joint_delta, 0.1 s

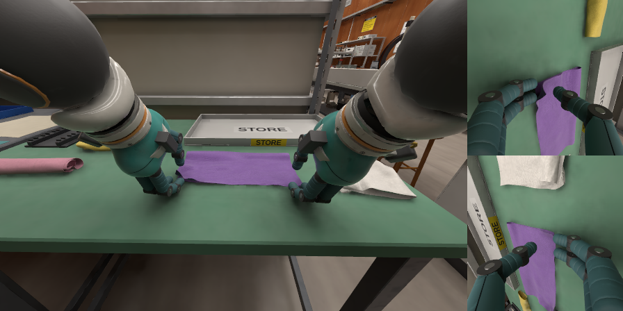R joints 66 54 -73 129 32 -82 -86, 448 -120 31, 61 7 -79, -79 5 -60, 23, tips 0 -20 145, 12 19 147, -12 20 147. L joints 74 53 -80 125 -145 78 86, 468 110 28, 60 -6 -80, 78 -15 60, 22, tips 0 20 146, 12 -19 146, -12 -19 146. Torso joints 483. Base. Head 0 29. Camera 199 0 206, 88 0 -48, 0 -100 0

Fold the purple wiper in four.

R504503506512528490501499t500500500i500501500m500499500 L502506506516526506496501t500500499i500500500m500500500 B500500500 E500499
